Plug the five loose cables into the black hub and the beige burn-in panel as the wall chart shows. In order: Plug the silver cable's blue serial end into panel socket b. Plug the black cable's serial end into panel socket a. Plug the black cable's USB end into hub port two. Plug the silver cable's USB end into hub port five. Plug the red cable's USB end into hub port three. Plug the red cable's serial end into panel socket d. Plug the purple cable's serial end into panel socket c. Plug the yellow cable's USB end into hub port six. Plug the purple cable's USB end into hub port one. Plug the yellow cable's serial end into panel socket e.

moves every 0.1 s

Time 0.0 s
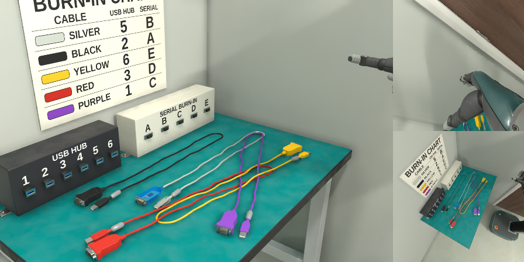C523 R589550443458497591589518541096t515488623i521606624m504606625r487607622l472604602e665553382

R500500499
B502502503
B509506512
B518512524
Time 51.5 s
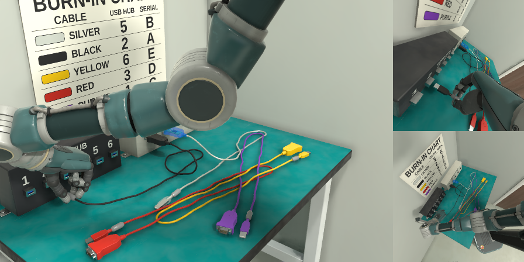C523 R437611419499599513561490578008t515535625i524558626m507558626r490543556l478542551e504545385

R498498501501499499500
R499499501
hold
hold
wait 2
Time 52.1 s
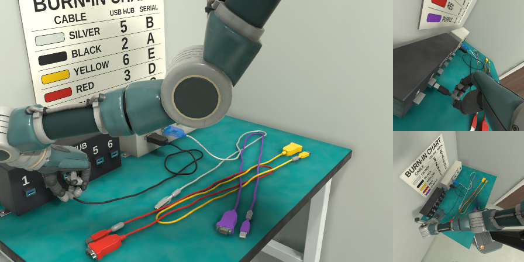C523 R437611420500599514560489579008t515535625i524558626m507558626r490543556l478542551e502545385

hold
hold
hold
hold
R502498500
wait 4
R501499500
R500499500
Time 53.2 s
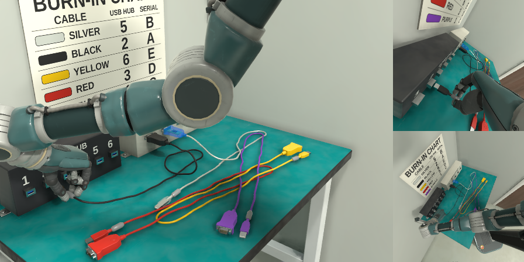C523 R437610420500599514560489579008t515535625i524558626m507558626r490543556l478542551e502545386

R500499500
R499499501
R499499501
R499499501
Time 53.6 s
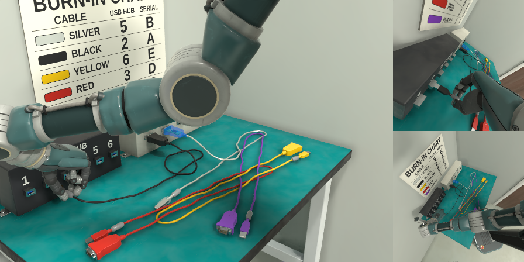C523 R436610421500599514560489579008t515535625i524558626m507558626r490543556l478542551e501544386

R498499501
R497499502
R496498502
R497498502500500501500
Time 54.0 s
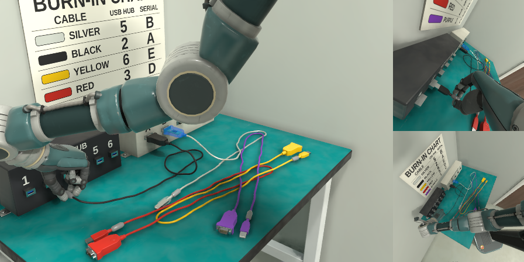C523 R436611421500599513561489579008t514535625i524558626m507558625r490543556l478542551e500543386

R497498502
hold
hold
R500498500
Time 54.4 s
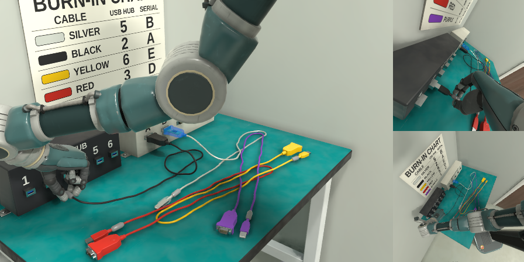C523 R436611421500599513561489579008t514535625i523558626m507558625r490543556l478542551e500543386

R503498498t505519493m498490495
R504498497
R504499497
R503499497m500491496
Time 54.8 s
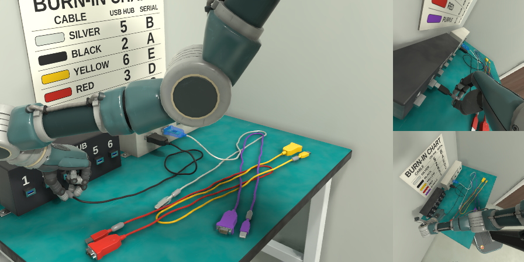C523 R437610421500599513561490579008t515535625i524558626m505558625r490543556l478542551e502545386

R501498497
R500498498
hold
R499499500
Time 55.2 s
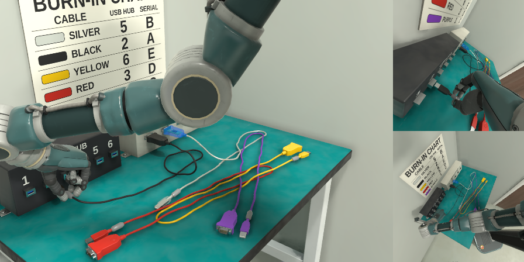C523 R436610420500599513561490579008t515535625i524558626m506558625r490543556l478542551e502544385

R499499501
R499499501
R499499501
R497499502
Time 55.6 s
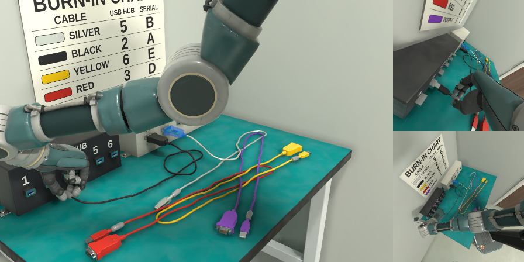C523 R436610421500599513561490579008t515535625i524558626m506558625r490543556l478542551e501544386

R497499503
R497498502
hold
hold
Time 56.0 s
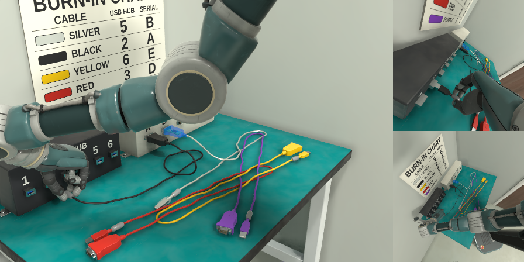C523 R436610421500599513561489579008t514535625i523558626m506558625r490543556l478542551e500543386

hold
R498498500
R500498499
R503498497
R506498495
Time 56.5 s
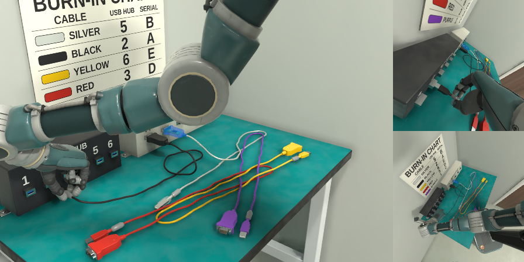C523 R436610420499599513561490579008t515535625i524558626m506558625r490543556l478542551e501544386

R508499494
R507499495t503518494i499490496
R504499497
hold
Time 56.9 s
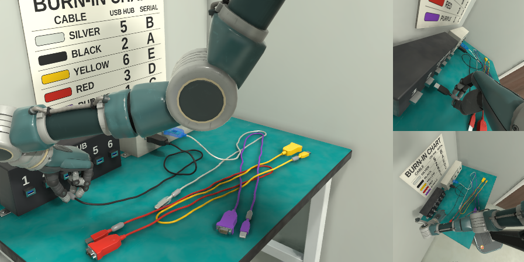C523 R438610419499599513561490579008t515534625i525558625m506558625r490543556l478542551e504546385

hold
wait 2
R501499500
R500499501499499500500
R499499502498499500500
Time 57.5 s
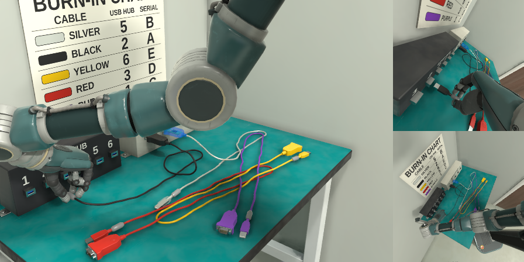C523 R438610419500599512560490580008t515534625i525557625m506558625r490543556l478542551e504545385

R499499502
hold
R501500500
hold
R500499500
